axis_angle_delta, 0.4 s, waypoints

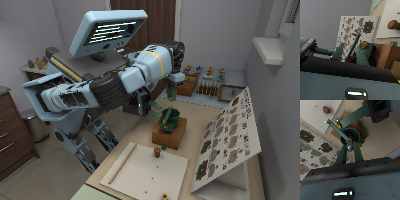R 509 4 226, 0 0 -100, -80 59 0, 23. L 468 -47 168, 93 -37 0, 0 0 -100, 38. Base. Camera 704 -645 577, -37 80 -48, 91 41 -3

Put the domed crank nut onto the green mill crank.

right position: 0.0 0.0 0.0; gripper: 1.3
left position: 3.2 -1.4 -1.2; rotation: 0.63 -0.29 -0.72 0.7
